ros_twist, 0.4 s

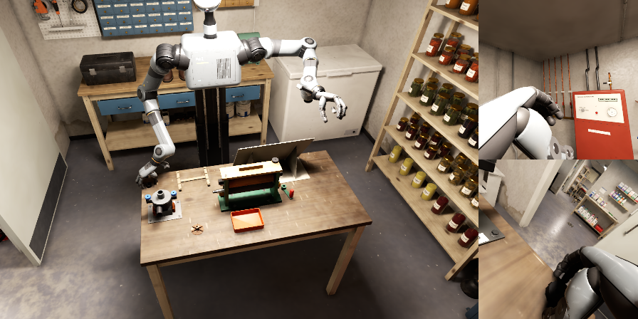R 285 -419 19, 2 -4 -100, 21 -98 4, 53, tips 17 12 123, 27 81 125, 6 82 125, -13 40 67. L 591 424 550, 81 -13 -58, -52 -62 -58, 45, tips 17 -16 123, 26 -77 125, 6 -77 125, -13 -40 67. Base. Camera 1579 -204 1288, -73 17 -66, 22 98 1

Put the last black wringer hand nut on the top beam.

right_twist: {linear: {x: 0.000, y: 0.000, z: 0.000}, angular: {x: 0.00, y: 0.00, z: 0.00}}
right_gripper: {position: 0.038}
right_thumb: {thumb_x: 0.000, thumb_y: 0.017, thumb_z: -0.001}
right_index: {index_x: -0.001, index_y: -0.021, index_z: 0.000}
right_middle: {middle_x: 0.000, middle_y: -0.023, middle_z: 0.000}
right_ring: {ring_x: 0.000, ring_y: 0.000, ring_z: 0.000}
left_twist: {linear: {x: 0.000, y: 0.000, z: 0.000}, angular: {x: 0.00, y: 0.00, z: 0.00}}
left_gripper: {position: 0.045}
left_thumb: {thumb_x: 0.000, thumb_y: 0.000, thumb_z: 0.000}
left_index: {index_x: 0.000, index_y: 0.000, index_z: 0.000}
left_middle: {middle_x: 0.000, middle_y: 0.000, middle_z: 0.000}
left_ring: {ring_x: 0.000, ring_y: 0.000, ring_z: 0.000}
cmd_vel: {linear: {x: 0.000, y: 0.000}, angular: {z: 0.000}}
